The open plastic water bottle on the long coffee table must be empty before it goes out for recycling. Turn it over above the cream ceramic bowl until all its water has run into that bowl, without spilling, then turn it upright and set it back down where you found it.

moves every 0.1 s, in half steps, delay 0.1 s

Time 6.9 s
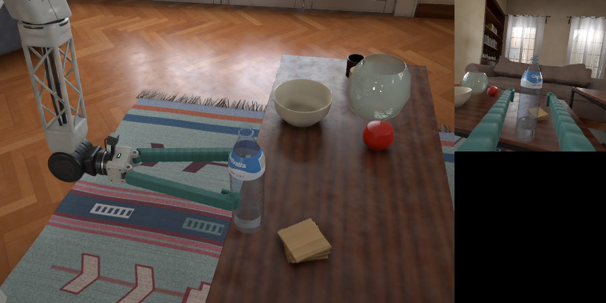C542 R505679420599508487487500401117e407542443

R528504495
R516504498
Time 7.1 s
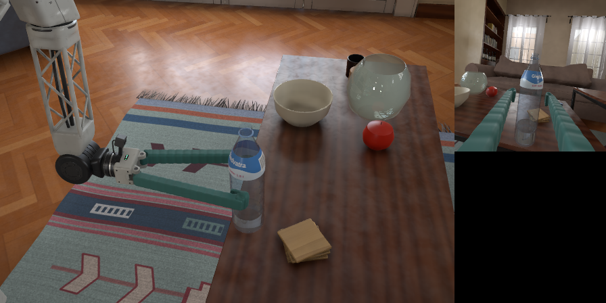C542 R508679420599508488488500401112e410543441

hold
hold
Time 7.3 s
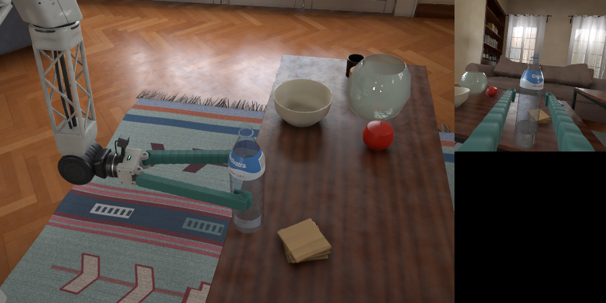C542 R509679420599508488488500401112e411543441

R500502500502500501460
R500502500502500501460
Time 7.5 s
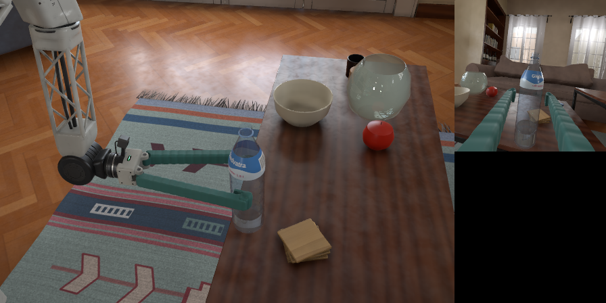C542 R509679420599509488488500401112e411542441

R501502498500500500460
hold
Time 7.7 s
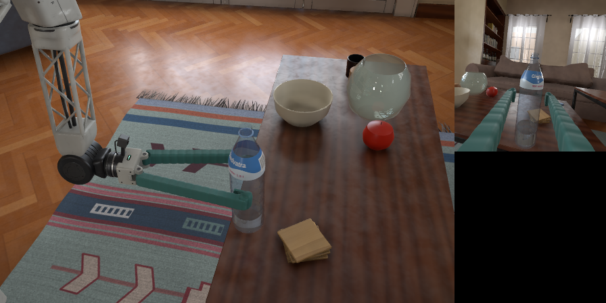C542 R509679420599509488488500401101e411542441

R500502500500500500460
R500502500500500500460
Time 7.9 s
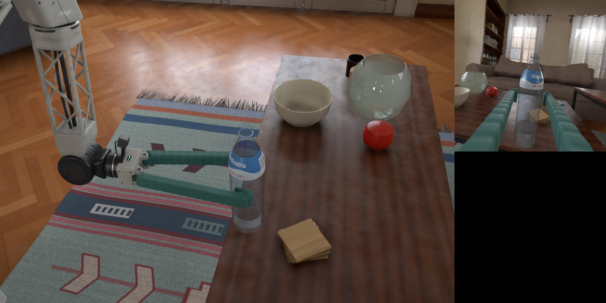C542 R509679420599509488488500401088e411542441

R501504498500500500460
R501504498500500500490
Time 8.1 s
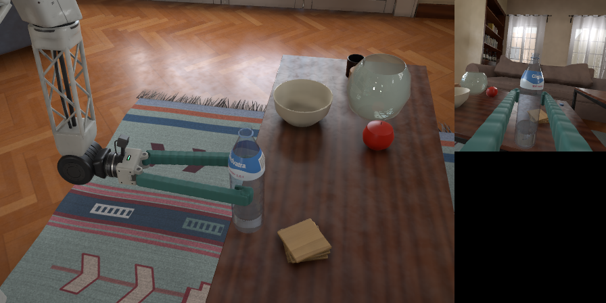C542 R508679420599508488488500401082e411542441

R501504498500500500490
R501504498500500500490
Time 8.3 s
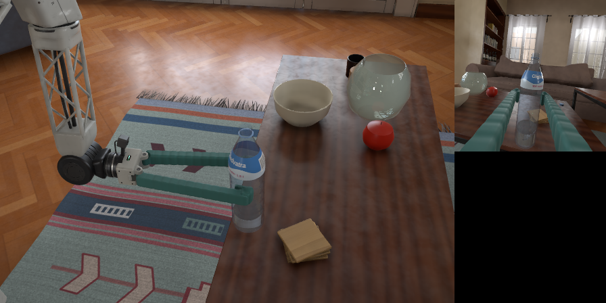C542 R508679420599508488488500401080e411542441

R503504499500500500490
R503504499499500502490
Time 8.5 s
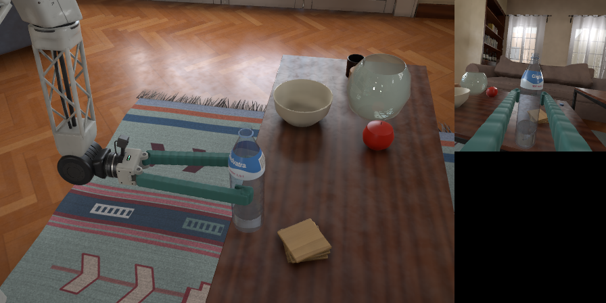C542 R509679420599509488488500401080e411542441

hold
R501504498500500500500
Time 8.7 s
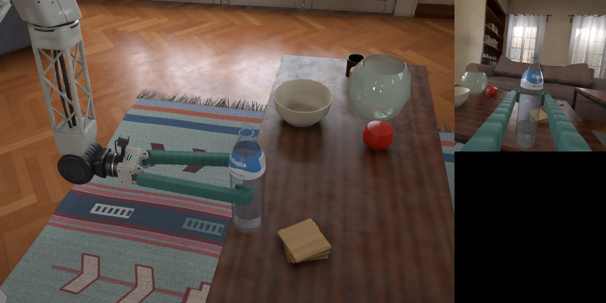C542 R509679420599509488488500401079e411542440

hold
hold
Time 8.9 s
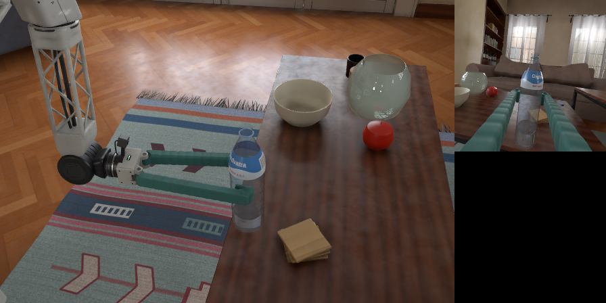C542 R509679420599509488488500401079e411542441

hold
R501496498
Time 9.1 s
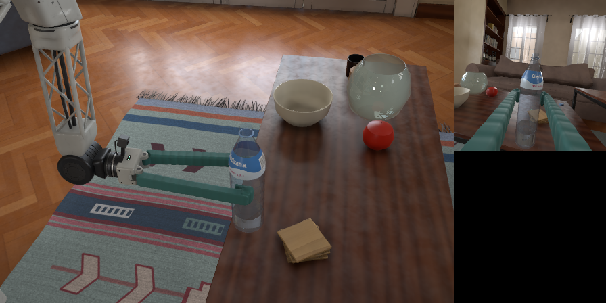C542 R509679420599509488488500401079e411542441

R502486501
R506468506
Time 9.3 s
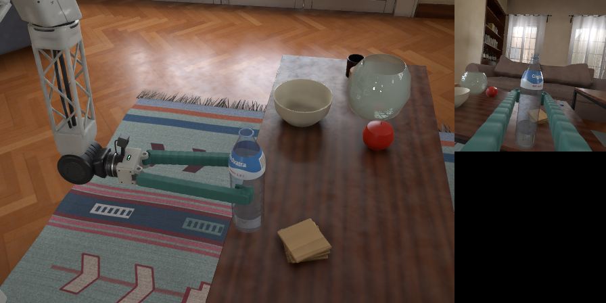C542 R509676420599509488488500401079e410541440

R513456513497500501500
R527454528487498501500
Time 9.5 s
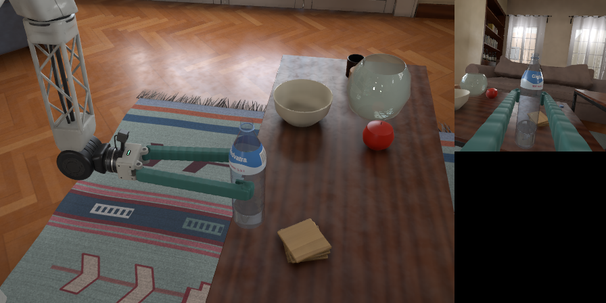C542 R511671422599509488488497401079e409536437

R541458542479496503500
R549474552472492503500
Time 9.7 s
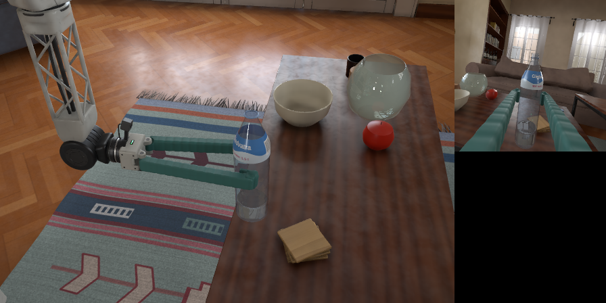C542 R514668426599509487488490401079e407531434

R551490556466490504500
R553504557466490504500
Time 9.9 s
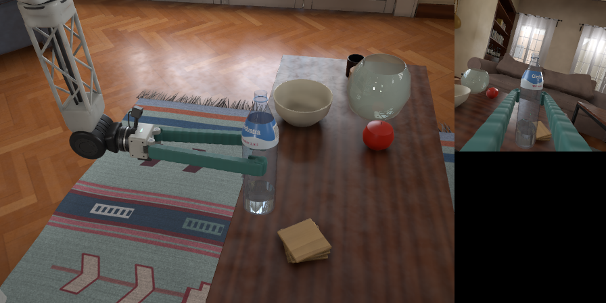C542 R521666433599508488491474404079e408530432

R552512559466490504500
R554518560463488504500
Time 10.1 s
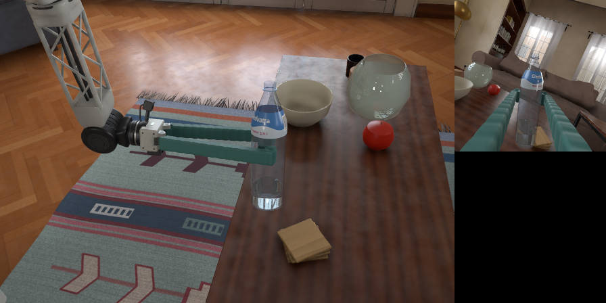C542 R527667440599508489493462408079e410532433

R554522560463488504500
R554524560465490505500
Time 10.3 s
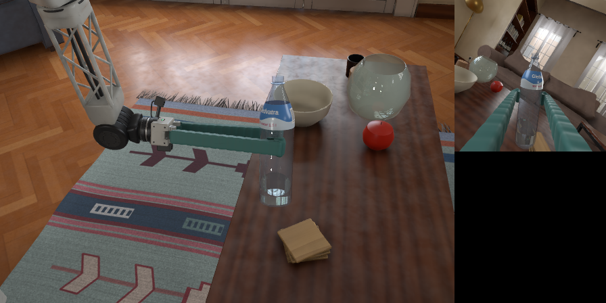C542 R532669446599508491496450414079e412535434

R554528560465490505500
R555530558463490504500
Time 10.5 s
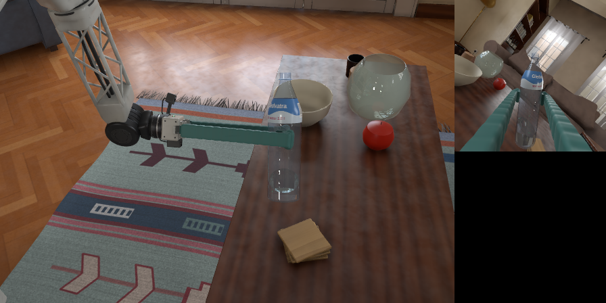C542 R538672453599508491498438421079e415539435

R553530557464490503500
R550532555464490503500
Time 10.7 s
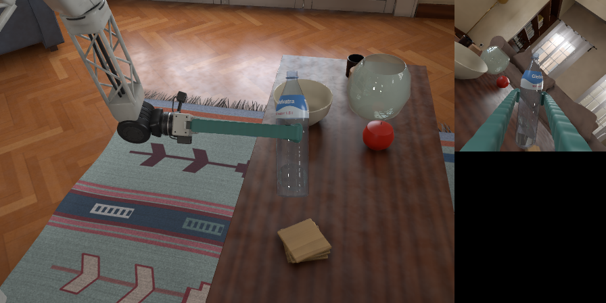C542 R544675459599508492500429430079e417543437

R548532554463490504500
R545534552463490504500
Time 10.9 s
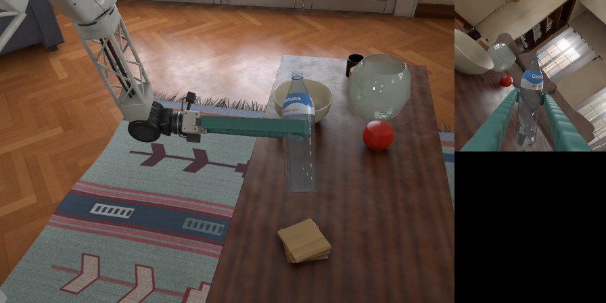C542 R549678465599508493502420441079e420548439

R544532549463490504500
R542532545463490504500
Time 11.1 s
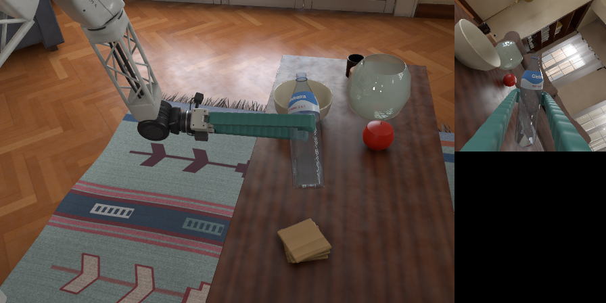C542 R553681469600508494504414449079e422552440

R538530540464490503500
R533528537466490504500
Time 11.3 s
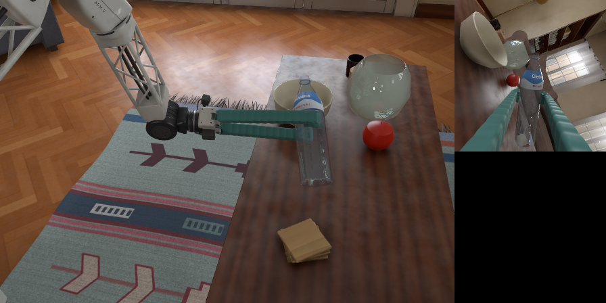C542 R558685474600508496506407464079e424556441

R529524532467492502500
R520518523473494501500
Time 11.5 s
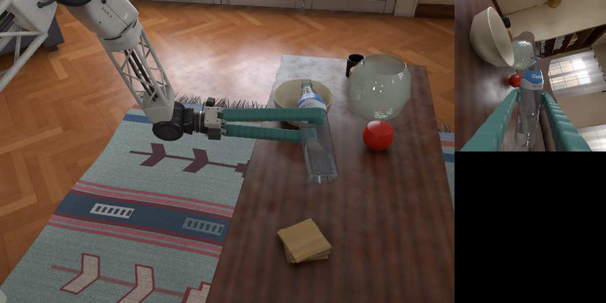C542 R560686477600508497507404473079e426559441

R516516516479494503500
R511510509486496503500
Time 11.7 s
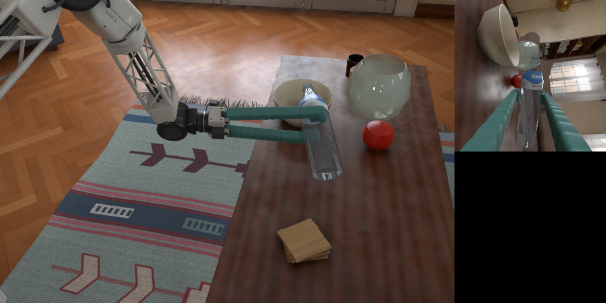C542 R562688479600508498508402480079e427561442

R506504506492498502500
R502502504496498499500
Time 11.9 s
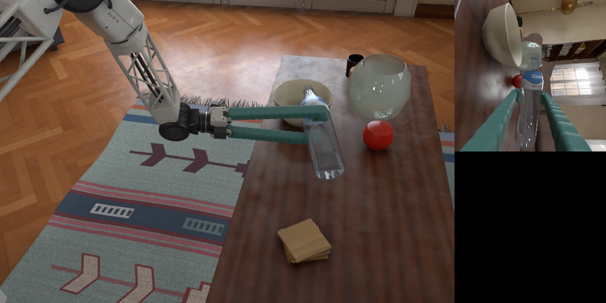C542 R562688480600509499508402484079e427561442

hold
R501502498497500501500
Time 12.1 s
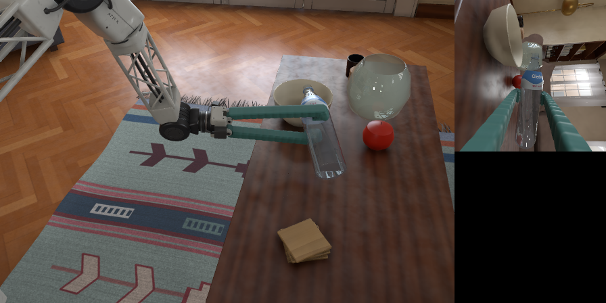C542 R562688480600508499508402484079e427561442

hold
R500502500
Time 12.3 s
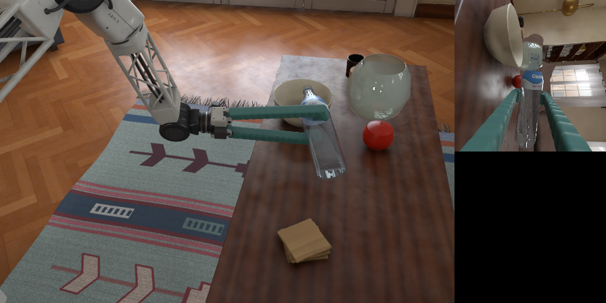C542 R562688480600509499509402484079e427561442

R500502500497500501500
R503500499493500500500
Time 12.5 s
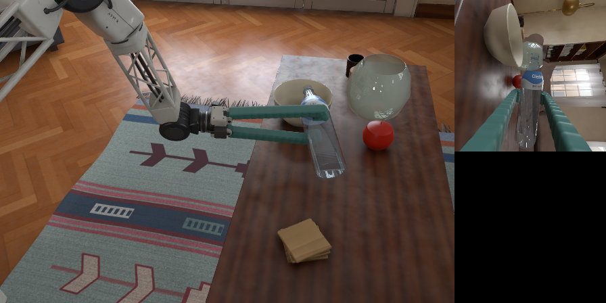C542 R562688480600509499509402485079e427561442

R506496499488498499500
R508492498484496499500
